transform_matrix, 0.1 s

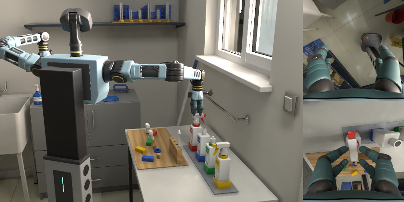R 372 -576 242, 0 0 -100, -92 -39 0, 25, tips 19 -20 131, 19 21 131, -19 22 131, -19 -21 131. L 341 410 436, 0 0 -100, 0 -100 0, 112, tips 19 66 131, 19 -66 131, -19 -66 131, -19 66 131. Base. Camera -1424 -888 840, 91 30 -28, 31 -95 0
right matrix: 0.392 -0.920 -0.004 0.372 -0.920 -0.392 0.002 -0.576 -0.003 0.003 -1.000 0.242; gripper: 0.025; thumb: 0.019 -0.020 0.131; index: 0.019 0.021 0.131; middle: -0.019 0.022 0.131; ring: -0.019 -0.021 0.131
left matrix: 1.000 0.000 -0.002 0.341 0.000 -1.000 0.000 0.410 -0.002 0.000 -1.000 0.436; gripper: 0.112; thumb: 0.019 0.066 0.131; index: 0.019 -0.066 0.131; middle: -0.019 -0.066 0.131; ring: -0.019 0.066 0.131
base: 0.000 0.000 0.000

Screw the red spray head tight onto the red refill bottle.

right matrix: 0.466 -0.885 -0.003 0.372 -0.885 -0.466 0.002 -0.576 -0.003 0.001 -1.000 0.230; gripper: 0.017; thumb: 0.019 -0.014 0.131; index: 0.019 0.016 0.131; middle: -0.019 0.018 0.131; ring: -0.019 -0.016 0.131
left matrix: 1.000 0.000 -0.001 0.341 0.000 -1.000 -0.001 0.409 -0.001 0.001 -1.000 0.436
